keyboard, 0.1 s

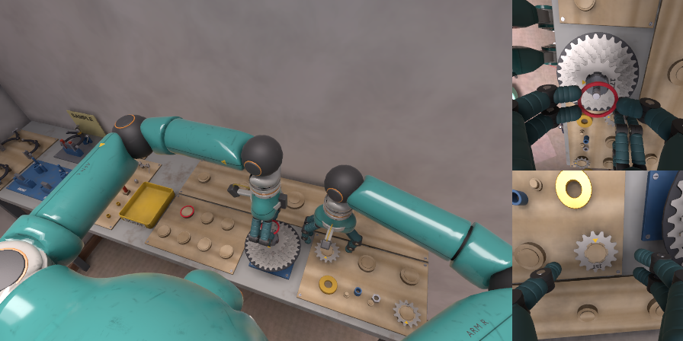R 110 688 363, -4 100 3, -93 -5 37, 82, tips 0 -50 145, 12 49 147, -12 49 147. L -30 606 362, -1 100 -2, 37 2 93, 34, tips 0 28 130, 12 -24 130, -12 -24 130. Base. Camera 749, -8 74 66, 99 10 0

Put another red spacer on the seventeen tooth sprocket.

L> f6 s1 x15 middle 0 0 1
